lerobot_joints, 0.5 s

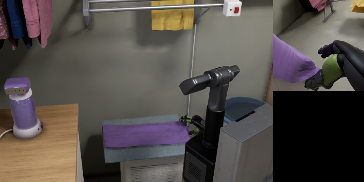R joints 153 126 13 88 -3 -41 -123, 493 -325 37, 76 37 -53, 48 22 85, 75, tips 16 4 113, 25 95 111, 7 95 114, -13 46 64, -26 44 58. Torso joints 466. Camera -578 814 1149, 70 -52 -50, -60 -80 -1
{"j1.pos": 153.1, "j2.pos": 125.8, "j3.pos": 12.8, "j4.pos": 88.3, "j5.pos": -2.9, "j6.pos": -40.8, "j7.pos": -123.2, "grip.pos": 89, "thumb_x.pos": 16.0, "thumb_y.pos": 4.2, "thumb_z.pos": 113.2, "index_x.pos": 25.3, "index_y.pos": 94.7, "index_z.pos": 111.5, "middle_x.pos": 7.0, "middle_y.pos": 95.3, "middle_z.pos": 114.4, "ring_x.pos": -12.5, "ring_y.pos": 45.8, "ring_z.pos": 63.8, "little_x.pos": -26.3, "little_y.pos": 43.8, "little_z.pos": 58.4, "t1.pos": 465.6}

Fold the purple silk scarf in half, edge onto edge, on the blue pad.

{"j1.pos": 152.5, "j2.pos": 124.0, "j3.pos": 13.7, "j4.pos": 88.5, "j5.pos": -2.6, "j6.pos": -41.8, "j7.pos": -121.6, "grip.pos": 89, "thumb_x.pos": 16.1, "thumb_y.pos": 4.2, "thumb_z.pos": 113.2, "index_x.pos": 25.3, "index_y.pos": 94.8, "index_z.pos": 111.6, "middle_x.pos": 6.9, "middle_y.pos": 96.0, "middle_z.pos": 114.3, "ring_x.pos": -12.6, "ring_y.pos": 45.8, "ring_z.pos": 63.9, "little_x.pos": -26.3, "little_y.pos": 43.8, "little_z.pos": 58.5, "t1.pos": 465.5}
